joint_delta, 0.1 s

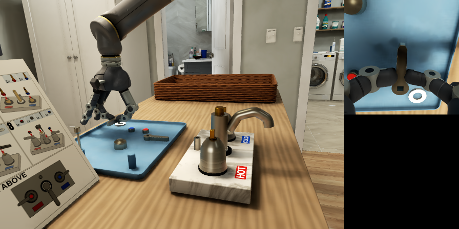R joints 11 62 16 54 -35 72 -22, 822 -48 891, 6 0 -100, 99 9 6, 9, tips 0 -18 157, 30 102 174, 0 14 160, -30 95 177. Torso joints 777. Base. Camera 327 537 1117, 43 -86 -28, -90 -43 -5

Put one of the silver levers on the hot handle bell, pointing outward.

R509430513623508443552491t500505498i500506496m500491496r500500500 B500500500
